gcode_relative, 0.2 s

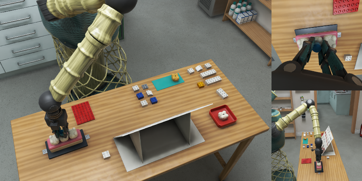R 495 -503 123, -1 0 -100, 66 75 0, 22. Base. Camera 1195 -675 1204, -48 42 -77, 65 76 1

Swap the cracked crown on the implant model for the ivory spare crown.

G91 G1 X0.1 Y-0.1 Z-0.3 A0.1 B-0.5 C-22.7 S18.2
